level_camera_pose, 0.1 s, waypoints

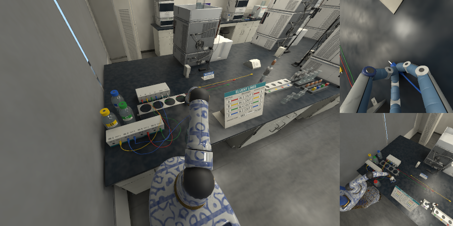R 263 782 725, 48 82 33, -68 58 -46, 1, tips 0 -4 138, 10 2 143, -11 2 143. Base. Camera 797, 0 75 66, 100 0 0
R566695431548582533432558454001t500500500i500500500m500500500 B500500500

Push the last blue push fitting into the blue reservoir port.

R566696431548582533432558454018t500512492i471487475m528487476
